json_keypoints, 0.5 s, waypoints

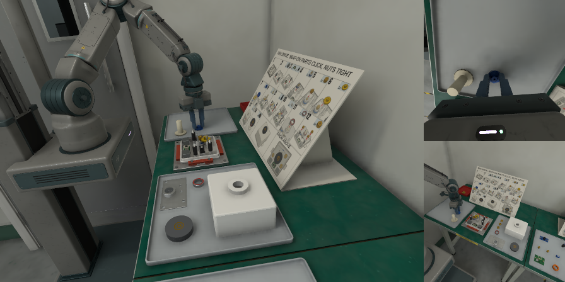R 452 67 22, 0 0 -100, 94 33 0, 22. Base. Camera 447 -750 376, 6 88 -47, 99 -11 -9
{"arm": {"points": [451.6, 67.6, 142.4, 432.5, 60.4, 22.4, 471.8, 74.0, 22.5]}, "base": [0.0, 0.0, 0.000]}

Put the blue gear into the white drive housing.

{"arm": {"points": [451.2, 67.5, 144.8, 442.4, 63.8, 24.7, 461.2, 70.3, 24.8]}}
